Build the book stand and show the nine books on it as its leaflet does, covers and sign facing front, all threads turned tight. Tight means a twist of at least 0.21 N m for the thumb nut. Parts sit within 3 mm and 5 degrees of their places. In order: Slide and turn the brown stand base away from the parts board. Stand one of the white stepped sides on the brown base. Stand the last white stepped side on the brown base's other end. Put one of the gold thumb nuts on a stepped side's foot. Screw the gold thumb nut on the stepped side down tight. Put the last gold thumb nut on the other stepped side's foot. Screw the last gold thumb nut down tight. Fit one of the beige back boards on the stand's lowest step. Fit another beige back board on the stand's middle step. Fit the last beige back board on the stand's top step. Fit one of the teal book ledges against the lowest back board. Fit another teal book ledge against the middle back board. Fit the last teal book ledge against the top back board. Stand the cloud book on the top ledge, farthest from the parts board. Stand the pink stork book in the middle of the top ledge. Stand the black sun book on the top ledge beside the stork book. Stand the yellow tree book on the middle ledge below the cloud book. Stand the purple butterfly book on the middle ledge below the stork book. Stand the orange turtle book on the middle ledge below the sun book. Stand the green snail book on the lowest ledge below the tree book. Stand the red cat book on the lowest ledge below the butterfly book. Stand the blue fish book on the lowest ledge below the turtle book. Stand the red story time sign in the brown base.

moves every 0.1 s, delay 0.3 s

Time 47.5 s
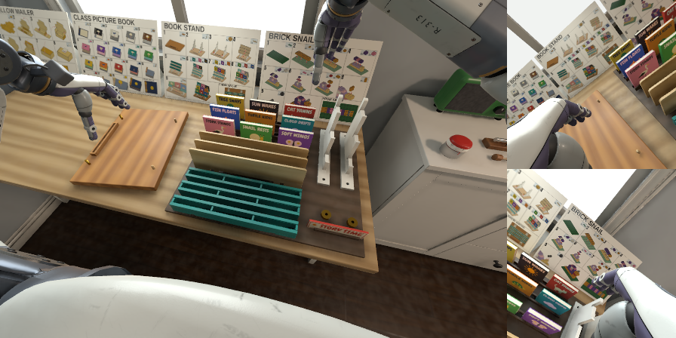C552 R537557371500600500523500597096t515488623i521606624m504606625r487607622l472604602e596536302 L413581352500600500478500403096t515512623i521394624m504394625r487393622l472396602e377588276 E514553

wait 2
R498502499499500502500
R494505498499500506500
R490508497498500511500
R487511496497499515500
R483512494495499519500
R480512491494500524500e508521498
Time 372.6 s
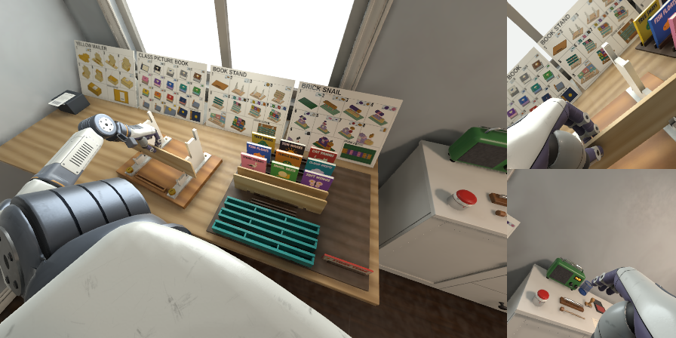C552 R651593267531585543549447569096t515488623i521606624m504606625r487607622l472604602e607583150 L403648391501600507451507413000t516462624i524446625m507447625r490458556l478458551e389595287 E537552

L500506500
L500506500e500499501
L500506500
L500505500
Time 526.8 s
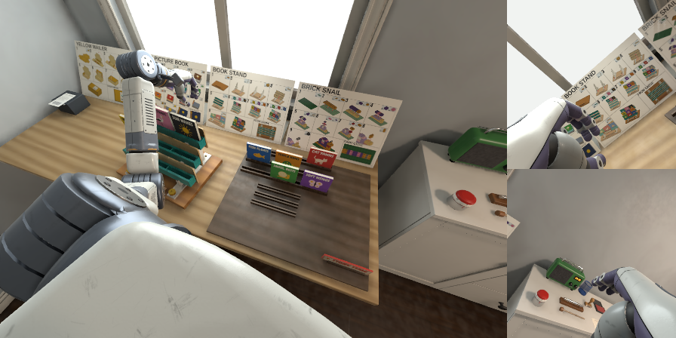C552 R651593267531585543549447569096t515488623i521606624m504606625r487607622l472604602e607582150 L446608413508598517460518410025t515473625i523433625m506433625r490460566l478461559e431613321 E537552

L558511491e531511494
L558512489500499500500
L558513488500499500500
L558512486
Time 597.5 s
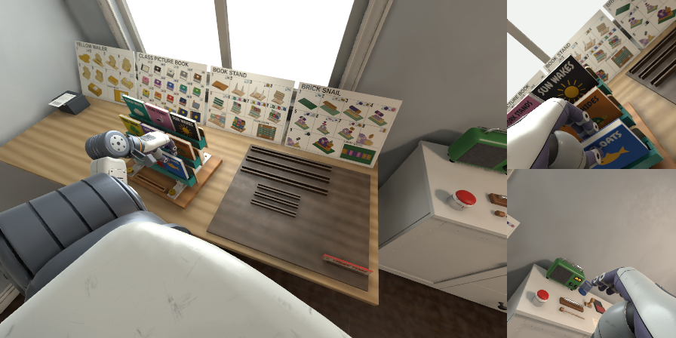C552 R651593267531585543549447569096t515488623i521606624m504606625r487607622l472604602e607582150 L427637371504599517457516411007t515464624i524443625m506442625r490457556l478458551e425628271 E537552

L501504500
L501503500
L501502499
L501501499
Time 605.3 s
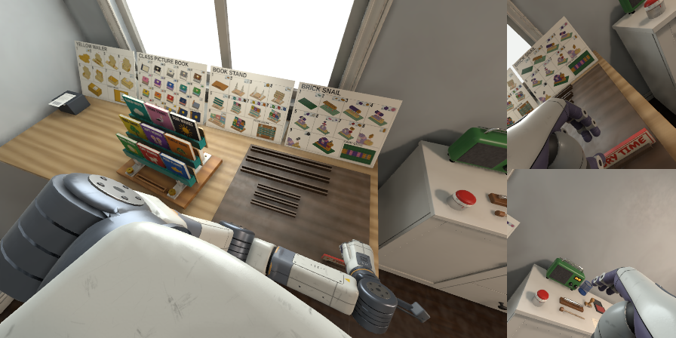C552 R651593267531585543549447569096t515488623i521606624m504606625r487607622l472604602e607582150 L577667295506598518468519407023t515472624i524435626m506434625r490460566l479461559e488627293 E537552

hold
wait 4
L500507500500500501500e503497504
L500513500e506495508
L500516500e507494511
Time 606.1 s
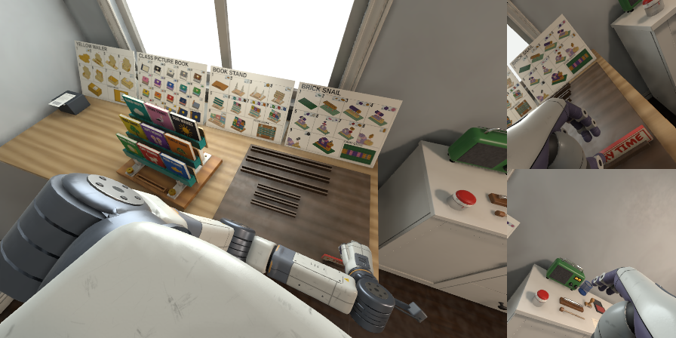C552 R651593267531585543549447569096t515488623i521606624m504606625r487607622l472604602e607582150 L577668295507598518468519407023t515472624i524435626m506434625r490460566l479461559e488627295 E537552

L499516500t500496500i500506500m500505500e506495509
L499515500e504496505
L499512500t500496500i500506500m500505500e502499500
L500507500500500500500t500496500i500506500m500505500
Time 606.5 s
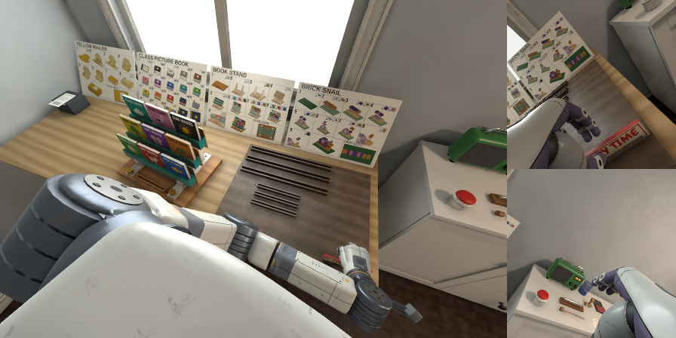C552 R651593267531585543549447569096t515488623i521606624m504606625r487607622l472604602e607582150 L577673295506598518468519407022t515472624i524435626m506435625r490460566l479461559e490625297 E537552

Li500506500m500505500
Lt500496500i500506499m500505500
Lt500496500i500505499m500505500
Lt500496500i500501500m500505500
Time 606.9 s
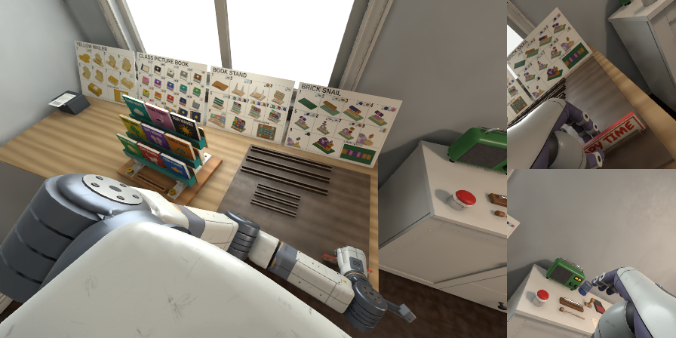C552 R651593267531585543549447569096t515488623i521606624m504606625r487607622l472604602e607582150 L577677295506598518468519407009t515466624i524443626m506442625r490460566l479461559e491625298 E537552

Lt500498499i499502499m500501499
Lt500493497i498505498m500502498r500499498l500500499
Lt501488496i498507497m500504497r500500497l501500497
Lt501488496m500505497
Li499507497r500500497l501499497
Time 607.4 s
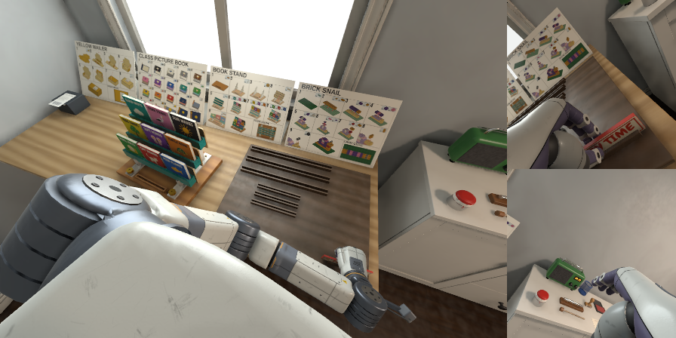C552 R651593267531585543549447569096t515488623i521606624m504606625r487607622l472604602e607582150 L577677295506598518468519407004t515464624i524446626m506446625r490460566l479461559e491625298 E537552

Lm499505498r500500497
Ll500500498
Li498507498r500500497l500500498
Le504497505
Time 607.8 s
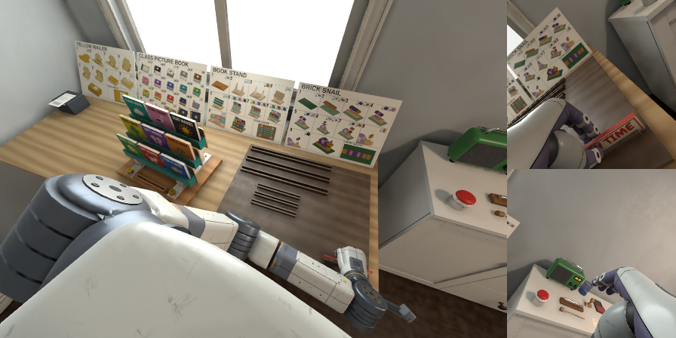C552 R651593267531585543549447569096t515488623i521606624m504606625r487607622l472604602e607582150 L577677295506598518468519407002t515463624i524447625m507446625r491460562l479460556e491625298 E537552

Lr499499497l500499498e509491513
Le514486519
Le516484520
L500495500r500499499l500499499e515483519
L500485500e512485516
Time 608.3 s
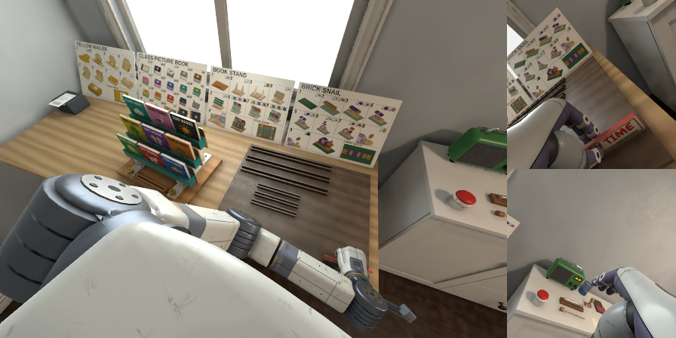C552 R651593267531585543549447569096t515488623i521606624m504606625r487607622l472604602e607582150 L577677295506598518468519407002t515463624i524447626m506446625r490460558l479460553e492623300 E537552

L497472501e505488516
L490461504r500499499e497491519
L479458509e488492525
L466464515500501501500e476493530
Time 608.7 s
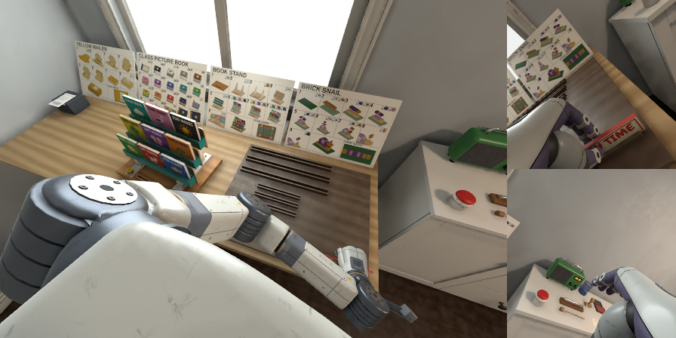C552 R651593267531585543549447569096t515488623i521606624m504606625r487607622l472604602e607582150 L577675295506598518468519407002t515463624i524447626m506447625r490459557l478459551e498617308 E537552

L455474520e465494532
L448484523e457494531
L445490524501501501500e452493529
L445492524e450491527
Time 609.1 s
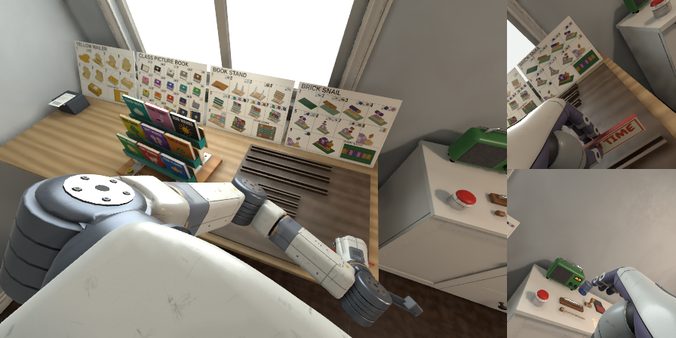C552 R651593267531585543549447569096t515488623i521606624m504606625r487607622l472604602e607582150 L569660298506598518467519407002t515463624i524447626m506446625r490458556l478458551e493613318 E537552

L446492523501501501500e449488525
L447493523500501501500e448484523
L447493523500501502500e445480520
L446493523e442476517
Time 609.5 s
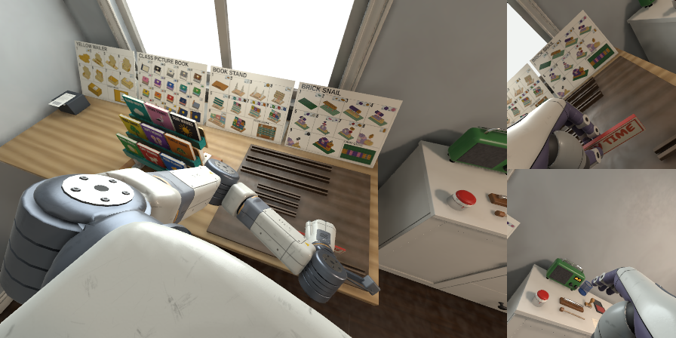C552 R651593267531585543549447569096t515488623i521606624m504606625r487607622l472604602e607582150 L548654307505598518466519408002t515463624i524447626m506446625r490458556l478458551e474611329 E537552

L446492523500501501500e440472513
L446493523e438468510
L446492524501501501500e436463506
L447492523501501501500e437459499
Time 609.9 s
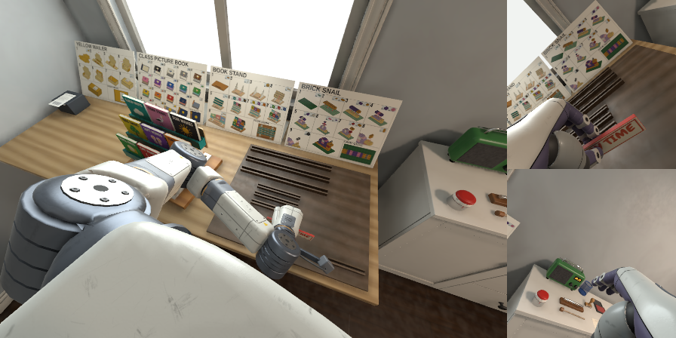C552 R651593267531585543549447569096t515488623i521606624m504606625r487607622l472604602e607582150 L526651315504598519464519408002t515463624i524447626m506446625r490458556l478458551e452603337 E537552

L447492523e436454493
L446493523500501501500e436449486
L446492523500501501500e438446478
L447492523500501501500e444444472
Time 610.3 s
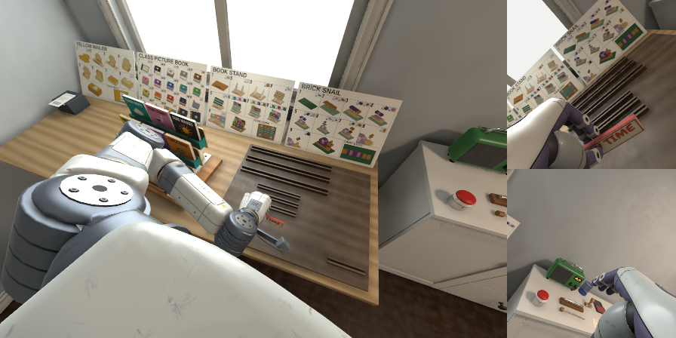C552 R651593267531585543549447569096t515488623i521606624m504606625r487607622l472604602e607582150 L505648324504598519463519409002t515463624i524447626m506446625r490458556l478458551e427589339 E537552

L446492523501501501500
L446492523
L445492523500501501500
L446492523
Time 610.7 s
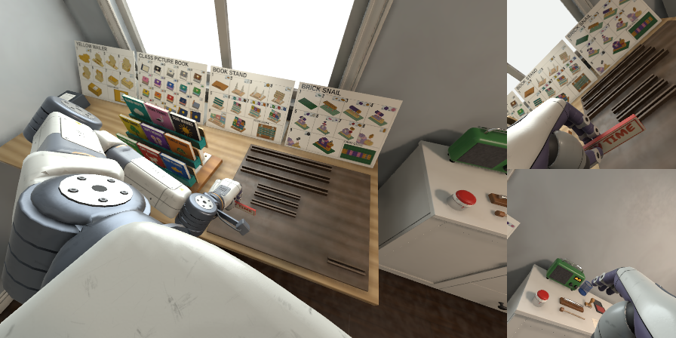C552 R651593267531585543549447569096t515488623i521606624m504606625r487607622l472604602e607582150 L483645333503598519461519410002t515463624i524447626m506446625r490458556l478458551e402567331 E537552

L446492523500501500500
L446492523501501500500
L445492524501502501500
L446492524e490474463
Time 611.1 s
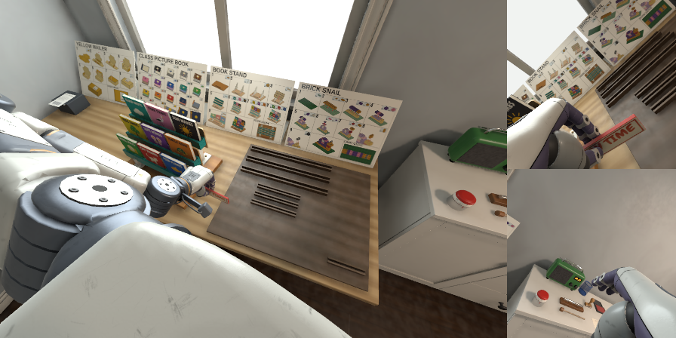C552 R651593267531585543549447569096t515488623i521606624m504606625r487607622l472604602e607582150 L461642342502598520460519410002t515463624i524447626m506446625r490458556l478458551e387545315 E537552

L447493523
L446493523500501500500
L446495523
L445498524501501501500
